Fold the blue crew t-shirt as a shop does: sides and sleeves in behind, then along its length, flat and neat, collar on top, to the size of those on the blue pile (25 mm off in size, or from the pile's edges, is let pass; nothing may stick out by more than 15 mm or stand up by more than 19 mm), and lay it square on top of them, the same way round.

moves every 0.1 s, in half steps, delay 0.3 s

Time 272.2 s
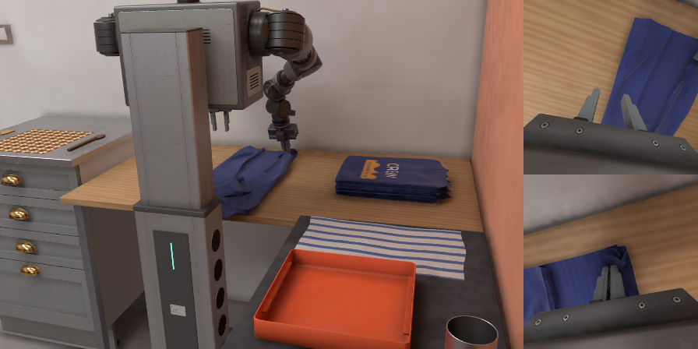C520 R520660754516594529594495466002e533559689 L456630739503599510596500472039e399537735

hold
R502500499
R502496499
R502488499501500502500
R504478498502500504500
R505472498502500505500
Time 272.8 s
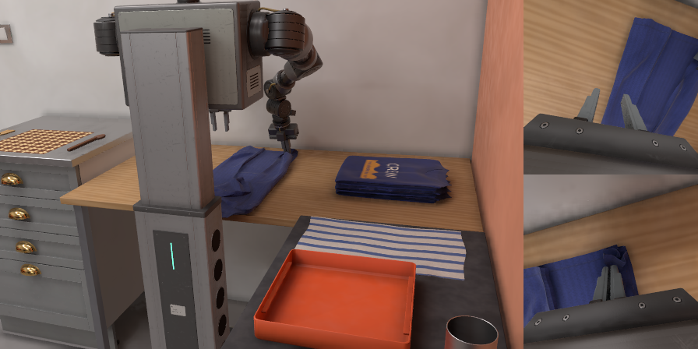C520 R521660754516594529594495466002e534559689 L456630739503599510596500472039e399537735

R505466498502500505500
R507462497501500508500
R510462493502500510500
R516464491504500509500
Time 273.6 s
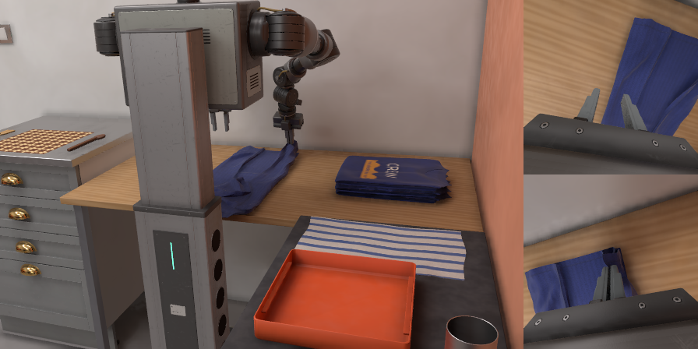C520 R525646752506594533594506466002e551548686 L456630739503599510596500472039e399537735

R528484484505498511500
R526490484505500511500
R520494487
R516496491501500506500
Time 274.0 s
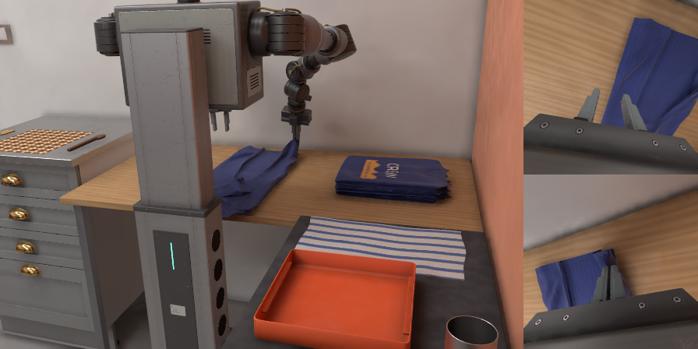C520 R530642749499594535593514467002e560546682 L456630739503599510596500472039e399537735

hold
hold
hold
hold
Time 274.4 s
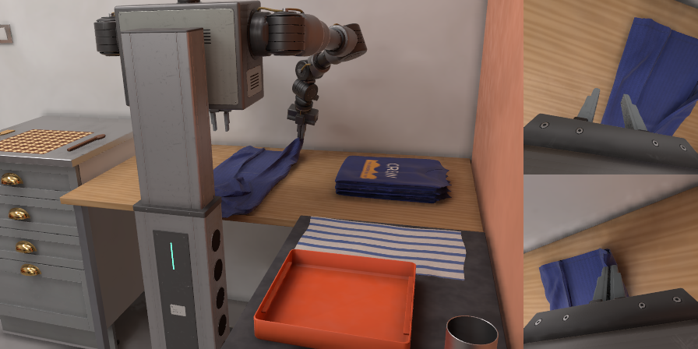C520 R534641746494593537592519466002e568545677 L456630739503599510596500472039e399537735

hold
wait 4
R503498497501500502500
R507498495
R510496493502500504500
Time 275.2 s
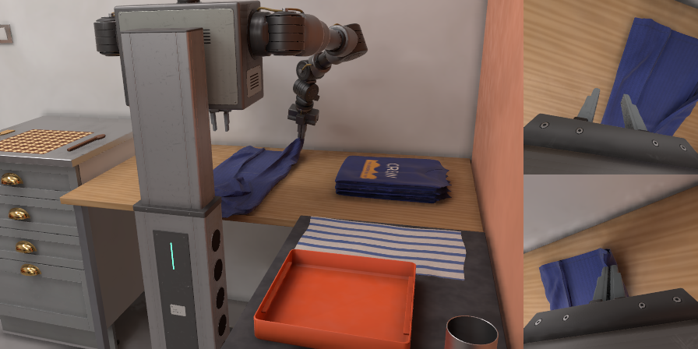C520 R534641746494593536592519467002e569545677 L456630739503599510596500472039e399537735

R514496492502500505500
R516496491502500505500
R517498488502500505500
R515498489502500505500
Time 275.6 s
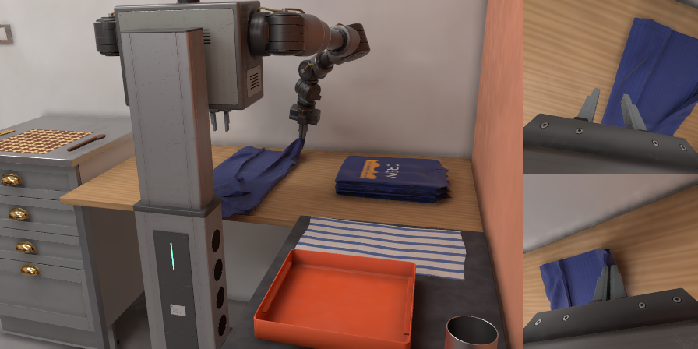C520 R536640745492593537592521467002e571545675 L456630739503599510596500472039e399537735

R516500491502500505500
R516502493502500504500
R516504493502500504500
hold
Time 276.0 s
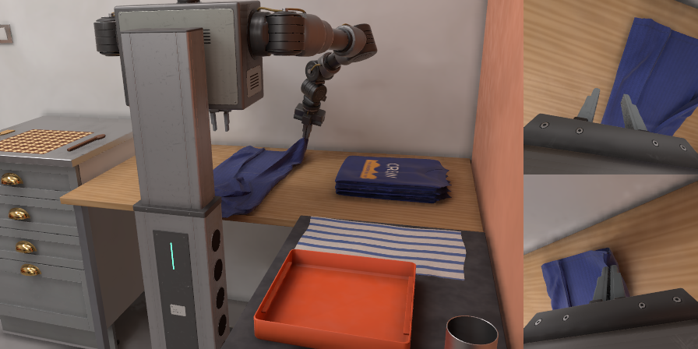C520 R539640743489591539591525467002e575545671 L456630739503599510596500472039e399537735

R500500500
R484496507498500496500e482490519
R470494515496500491500
R458492523494500487500
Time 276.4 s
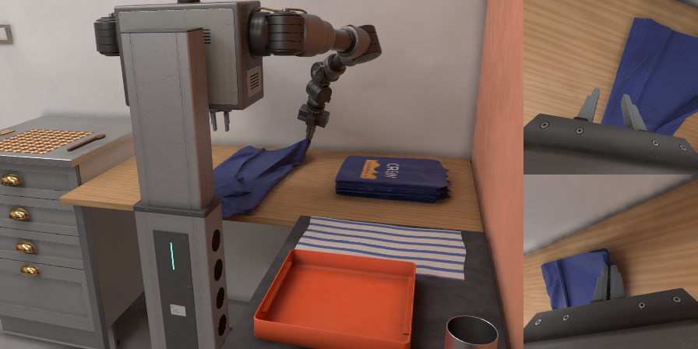C520 R541641742487591539590528467002e578546669 L456630739503599510596500472039e399537735

R454494524495500485500
R454498524496500486500
R459506522495500489500
R459514520496500491500
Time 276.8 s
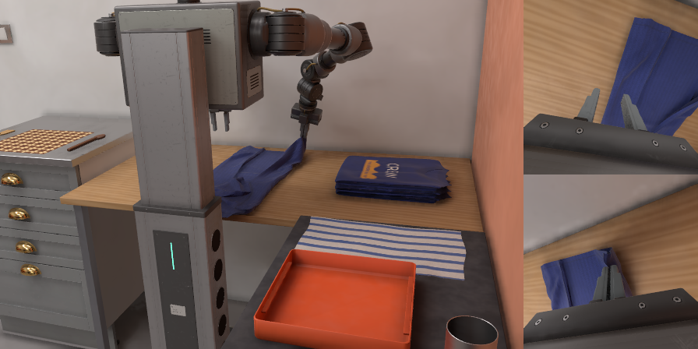C520 R535640746493593537592521467002e572544674 L456630739503599510596500472039e399537735

R460518519498500490500
R462520519498500490500
R464522518
R468524516498500496500
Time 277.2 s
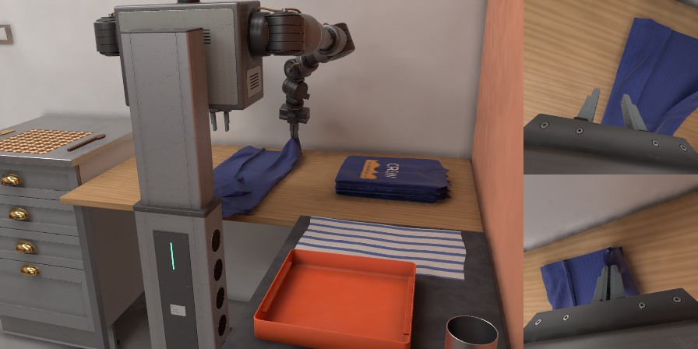C520 R526641750500594534593512466002e560545683 L456630739503599510596500472039e399537735

R473526514498500496500
R476528510498500496500
R478528510500500496500
R480526509500500496500
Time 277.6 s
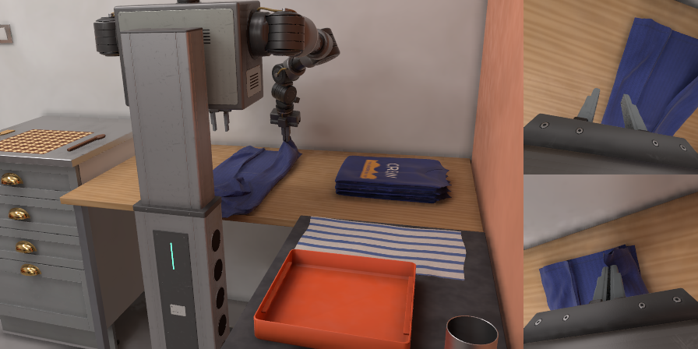C520 R519646754504594533594508466002e548549687 L456630739503599510596500472039e399537735

R483526505498500496500
R487522506498500496500
R491520504498500496500
R495516502
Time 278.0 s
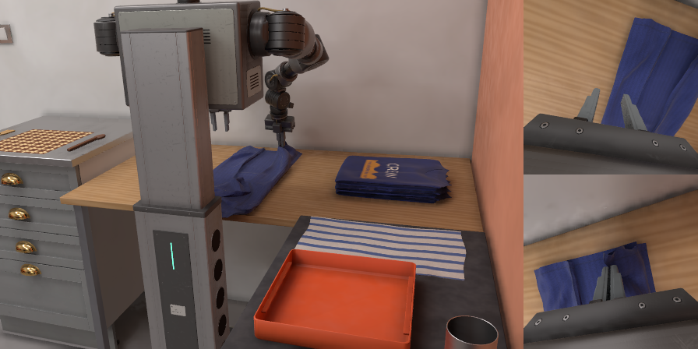C520 R514653756507595532594505466002e537554689 L456630739503599510596500472039e399537735

R498510501
R498506501
hold
R500500500499500498500
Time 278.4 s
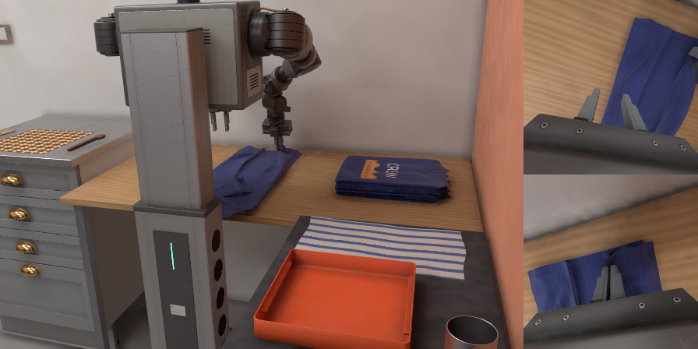C520 R513656757508595531594503466002e533557690 L456630739503599510596500472039e399537735

hold
hold
hold
hold
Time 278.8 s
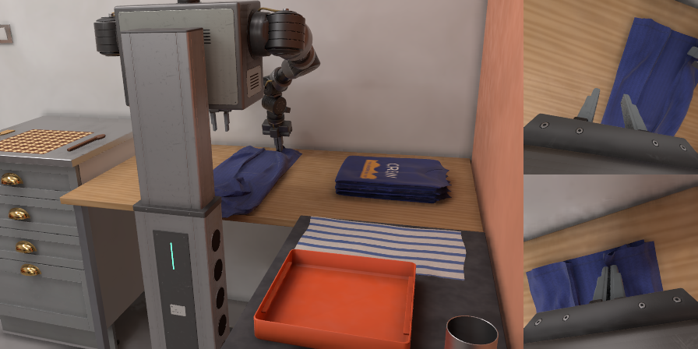C520 R513656757509595531594502466002e531558690 L456630739503599510596500472039e399537735

hold
R501502502
R500504504
R499506507501500497500
R500506509
R500506509499500498500
R501506506499500498512
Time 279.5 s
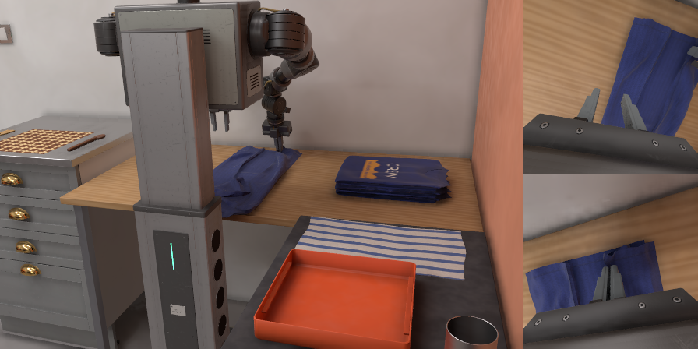C520 R513657757509595531594502466002e531558690 L456630739503599510596500472039e399537735

R500504504
hold
hold
R502500499500500500514
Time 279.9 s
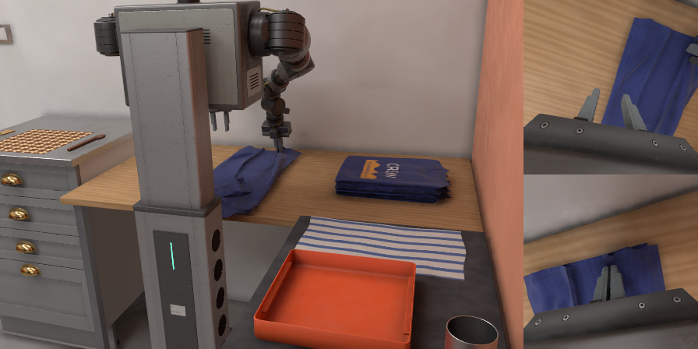C520 R513658759510595530594501466002e527560690 L456630739503599510596500472039e399537735

hold
hold
hold
R499498498500500500511
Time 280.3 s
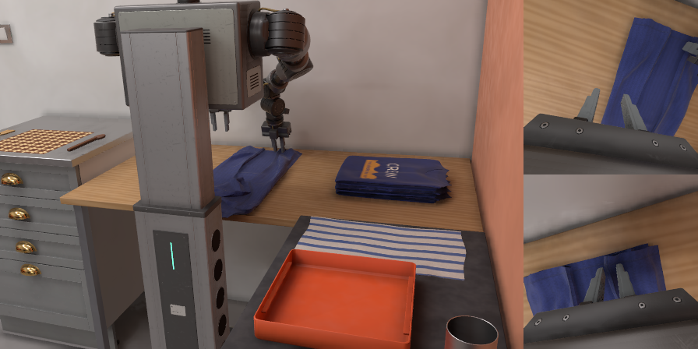C520 R513659759511595531594500466028e526560690 L456630739503599510596500472039e399537735

R497490499
R498482501
R497472499
R498464496
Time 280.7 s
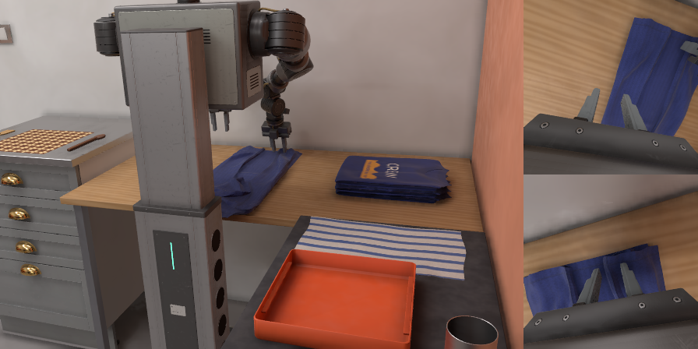C520 R513658759511595531594500466039e526560690 L456630739503599510596500472039e399537735

R499460492
R503458486498500501500
R509454470495500502500
R518450455491500504500e556450498
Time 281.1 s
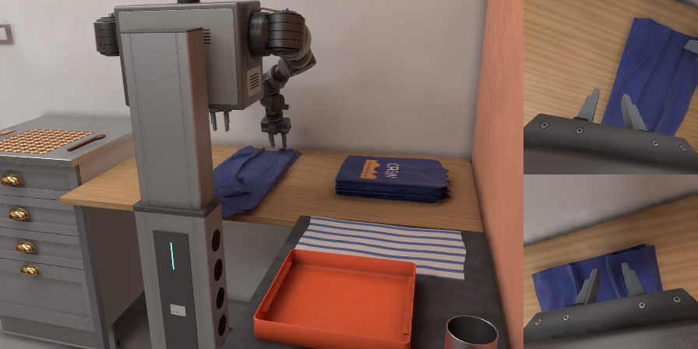C520 R512653759511595531594500466039e529556691 L456630739503599510596500472039e399537735

R523454442489500505500
R524460435486500504500
R522468431486500504500
R519474433488500503500
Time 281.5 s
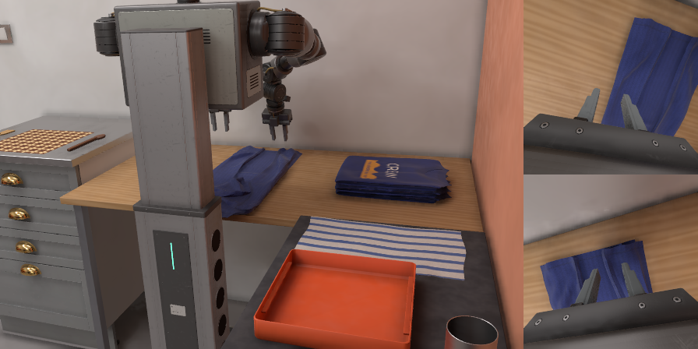C520 R514644753509596528594501466039e539547690 L456630739503599510596500472039e399537735

R515482435489500505500 L498500495
R513484435491500504500 L493500488498500501500
R512486433491500504500 L488500481
R511486430490500502500 L484498474
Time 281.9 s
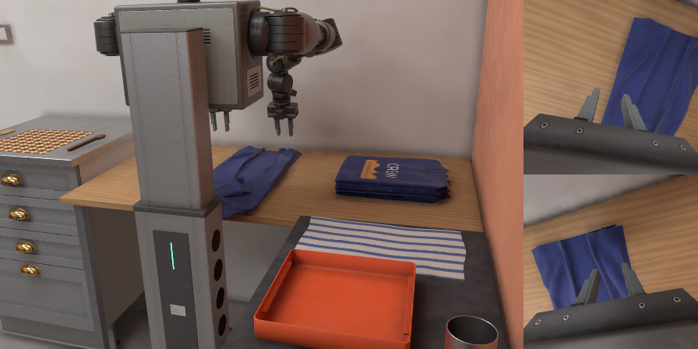C520 R518636740507598520594500466039e551540687 L456630739503599510596500472039e399537735

R509486431490500502500 L481498467497500499500e486488502
R509488431492500501500 L480500463496500500500e492482501
R508490429493500503500 L478500464496500502500e492486501
R509490426493500503500 L479500461496500502500e487496501
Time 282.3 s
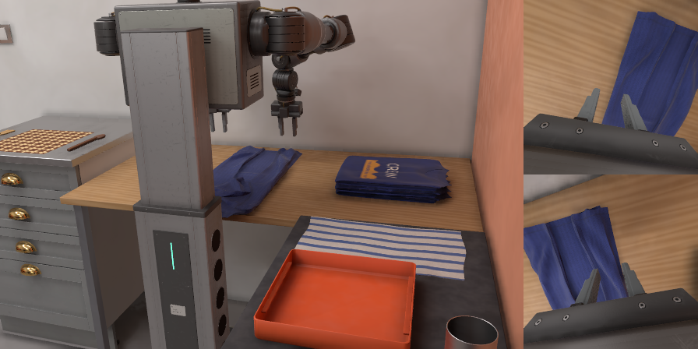C520 R521633726504599514594501466039e561538683 L454630736502600509596500472039e397537735

R507492425493500503500 L477500462496500502500e489500500
R505494426492500501500 L478500464
R503496431 L478500464496500502500
R501498438495500502500 L478500464
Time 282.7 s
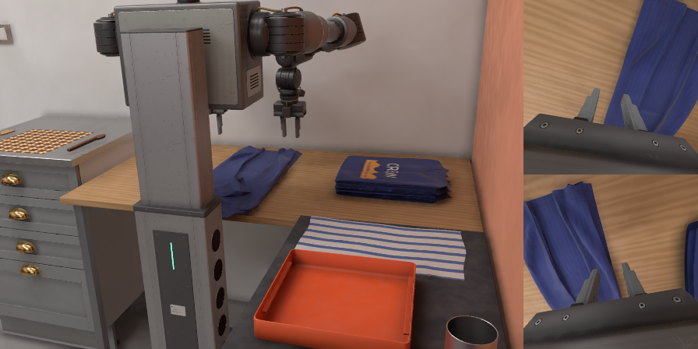C520 R523631711503600509594501466039e569536678 L450630728502600507596500472039e395535735

R503498446e516494486 L481500467496500502500
R502500455496500502500e511494491 L483500470
R501500467e508500492 L485500476
R500500476 L488500483498500501500
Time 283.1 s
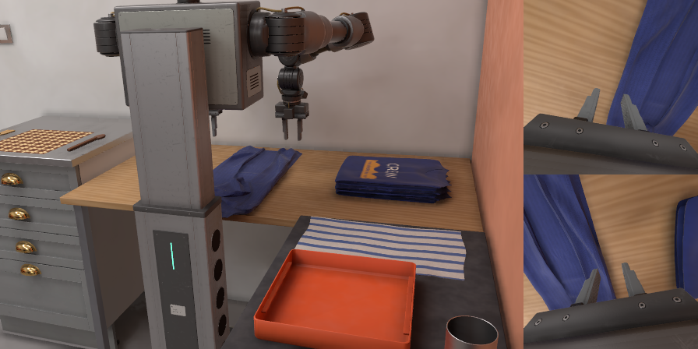C520 R524630697501600505594500466039e574536674 L445630721501600505596500472039e392535735

R499500487
L498502496
hold
hold
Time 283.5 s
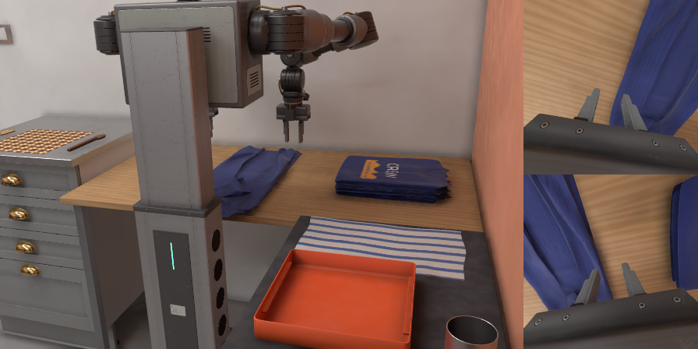C520 R524629689501600504594501466039e576536672 L442629716501600503596500472039e391535735

R500498500
hold
R500498500
hold
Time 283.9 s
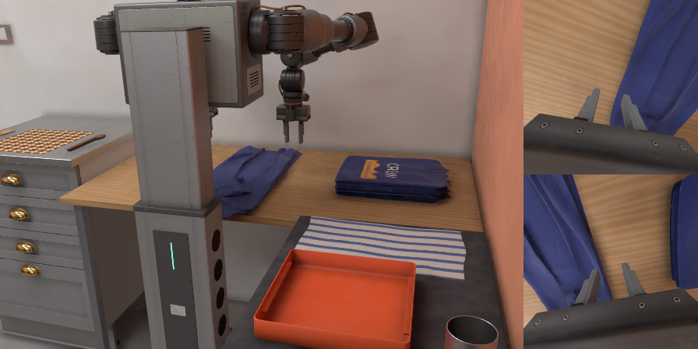C520 R524630689501600504594501466039e576536672 L442630715501600503596500473039e391535735

hold
hold
B497500500
B488500500
B475500500
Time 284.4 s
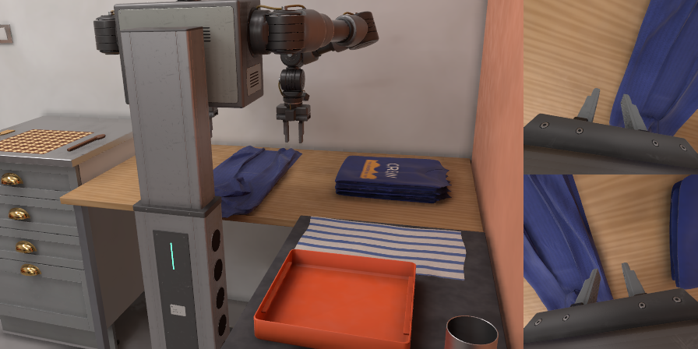C520 R524630689501600504594501466039e577536672 L442630715501600503596500472039e391535735

B461500500
B450500500
B442500499
B437500499
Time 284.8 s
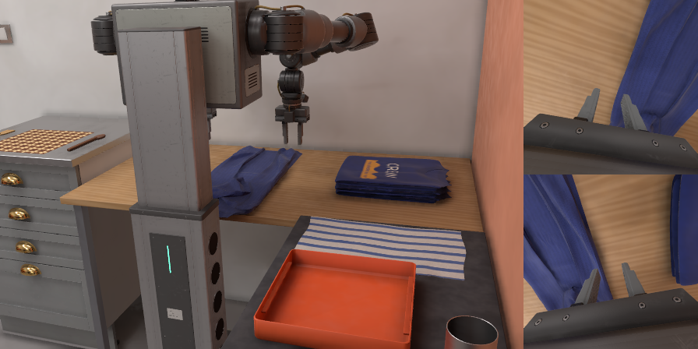C520 R522630683501600503594501466039e575536667 L440630710500600502596500472039e390535731

B435500499
B436500500
B441500500
B448500500
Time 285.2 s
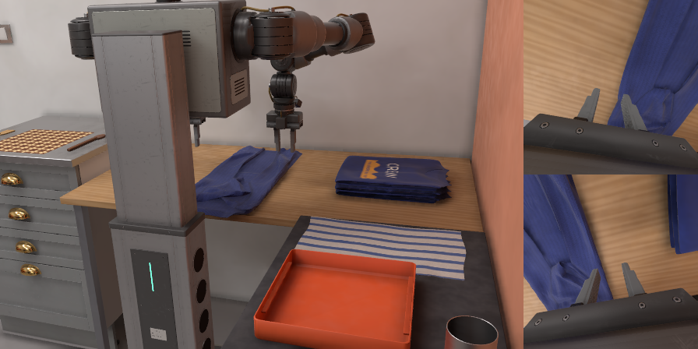C520 R514629658501600504594501466039e568536645 L432630685501600503596500472039e383535708

B457500500
B469500500
B482500500
hold
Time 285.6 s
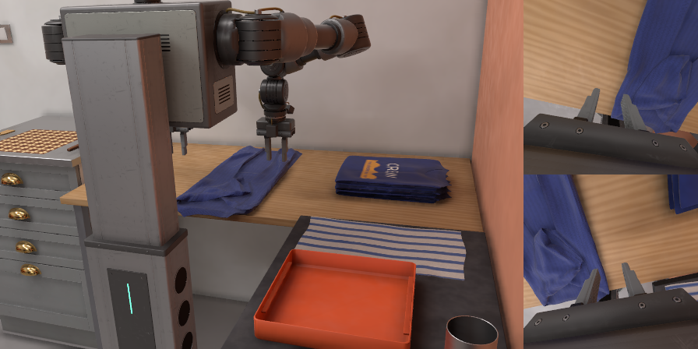C520 R507629635501600504594501466039e560536621 L425629662501600503596500472039e375535684

hold
hold
hold
hold
